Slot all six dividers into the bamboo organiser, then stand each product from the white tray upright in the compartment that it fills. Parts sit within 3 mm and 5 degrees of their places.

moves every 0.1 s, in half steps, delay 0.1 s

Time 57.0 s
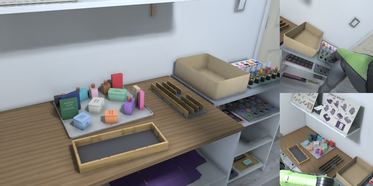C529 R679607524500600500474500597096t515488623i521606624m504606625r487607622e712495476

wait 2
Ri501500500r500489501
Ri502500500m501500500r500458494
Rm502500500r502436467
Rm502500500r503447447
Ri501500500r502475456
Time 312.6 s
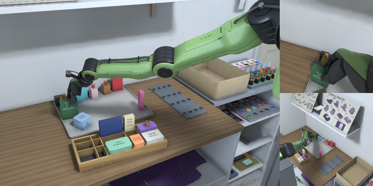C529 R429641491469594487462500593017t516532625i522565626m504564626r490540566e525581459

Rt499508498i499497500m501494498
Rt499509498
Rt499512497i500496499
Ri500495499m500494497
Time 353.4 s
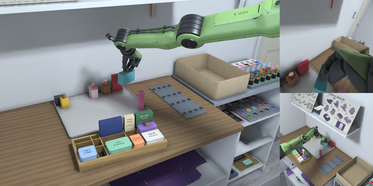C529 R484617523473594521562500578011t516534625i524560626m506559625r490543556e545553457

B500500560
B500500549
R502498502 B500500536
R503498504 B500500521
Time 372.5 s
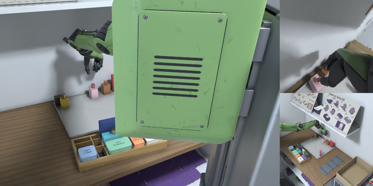C529 R445626539486598510559500580029t515525625i523569626m507569625r490540566e479560454

R500540500e500540500
R500552500e500546498
R498558500e498548498
R498552500e500546498
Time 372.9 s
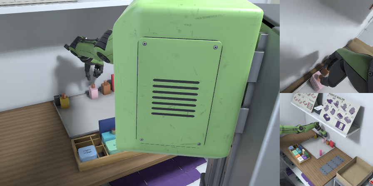C529 R445635538486598510559500580029t515525625i523569626m507569625r490540566e479567454

R500546500e500546500
R500540500e502544502
R500528500e502538502
Re502518502
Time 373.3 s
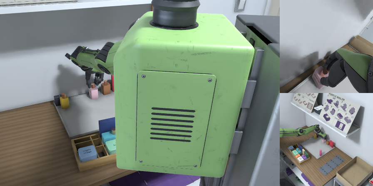C529 R445645538486598510559500580029t515525625i523569626m507569625r490540566e479577454

R500500500
hold
hold
hold
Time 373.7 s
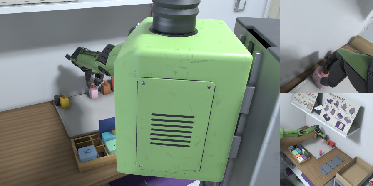C529 R445645538486598510560500580029t515525625i523569626m507569625r490540566e479579454

Rt500507500i500494500m500495500
R500500500
Ri500494500m500495500
Rt500506500i500493500m500495500
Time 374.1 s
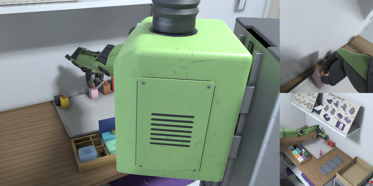C529 R445645538486598510559500580019t515530625i523564626m507565625r490540566e479579454

Rt500505500i500494500m500495500
Rt500505500i500497500m500495500
Rt500500499i500499499m500495500
Rt501505498i500495498m500499499
